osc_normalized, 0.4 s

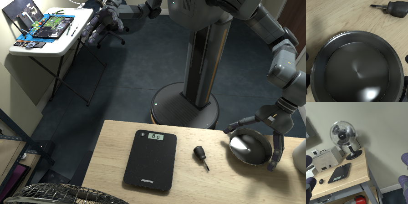R 536 -85 1121, 65 76 -7, 68 -62 -40, 151, tips 22 -87 176, 22 87 176, -22 87 176, -22 -87 176. L 361 642 913, 56 0 -83, 0 -100 0, 151, tips 22 93 174, 22 -93 173, -22 -93 173, -22 93 173. Camera 832 707 1586, -37 -53 -77, -79 61 -3

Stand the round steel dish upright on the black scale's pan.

[0.000, 0.000, 0.000, 0.000, 0.000, 0.000, -1.00, 0.000, 0.000, 0.000, 0.000, 0.000, 0.000, 0.000, 0.000, 0.000, 0.000, 0.000, 0.000, 0.000, 0.000, 0.000, 0.000, 0.000, 0.000, -0.83, 0.000, -0.043, 0.005, 0.000, 0.090, 0.003, 0.000, 0.090, 0.003, 0.000, -0.090, 0.003]
